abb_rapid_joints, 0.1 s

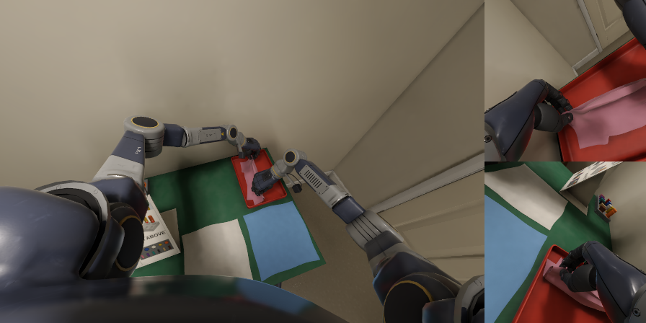R joints 23 41 -74 65 77 -76 -85, 413 -11 62, -1 -1 -100, -45 89 0, 0, tips 17 51 120, 22 62 126, 4 58 125, -13 53 122, -28 55 109. L joints 22 70 -114 52 -62 28 133, 589 67 71, 0 0 -100, -53 85 0, 1, tips 16 -41 124, 22 -56 126, 4 -56 126, -12 -49 121, -28 -51 109. Torso joints 687. Base. Head 12 56. Camera 104 15 756, 54 12 -83, 21 -98 0
T_ROB_R: MoveAbsJ [22.7,41.3,-73.5,65.4,76.8,-76.4,-84.6], vmax, fine, tool0;
T_ROB_R: g_MoveTo 0.0;
T_ROB_R: Set_thumb [16.8,50.6,120.1];
T_ROB_R: Set_index [22.0,61.7,126.3];
T_ROB_R: Set_middle [4.2,57.8,125.3];
T_ROB_R: Set_ring [-13.0,52.9,122.0];
T_ROB_R: Set_little [-27.6,54.7,108.8];
T_ROB_L: MoveAbsJ [22.2,70.1,-113.9,52.0,-61.9,27.9,133.3], vmax, fine, tool0;
T_ROB_L: g_MoveTo 0.6;
T_ROB_L: Set_thumb [15.9,-40.5,124.1];
T_ROB_L: Set_index [21.7,-56.2,126.0];
T_ROB_L: Set_middle [3.8,-56.0,125.6];
T_ROB_L: Set_ring [-12.3,-49.3,121.4];
T_ROB_L: Set_little [-28.1,-51.5,109.2];
Set_torso [686.6];
Set_base [0.0,0.0,0.0];
Set_head [12.0,56.0];

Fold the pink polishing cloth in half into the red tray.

T_ROB_R: MoveAbsJ [22.6,41.3,-74.0,64.8,77.1,-75.7,-85.1], vmax, fine, tool0;
T_ROB_R: Set_thumb [17.0,58.9,116.1];
T_ROB_R: Set_index [20.5,46.8,121.0];
T_ROB_R: Set_middle [4.5,52.6,122.0];
T_ROB_R: Set_ring [-12.9,52.5,121.8];
T_ROB_R: Set_little [-27.6,54.6,108.8];
T_ROB_L: MoveAbsJ [22.0,69.4,-113.5,51.3,-62.2,27.9,132.7], vmax, fine, tool0;
T_ROB_L: g_MoveTo 0.0;
T_ROB_L: Set_thumb [17.7,-60.4,115.5];
T_ROB_L: Set_index [20.3,-43.3,121.1];
T_ROB_L: Set_middle [4.7,-49.5,122.3];
T_ROB_L: Set_ring [-12.3,-49.2,121.4];
T_ROB_L: Set_little [-28.0,-51.4,109.2];
Set_torso [708.3];
Set_base [-0.1,0.2,0.0];
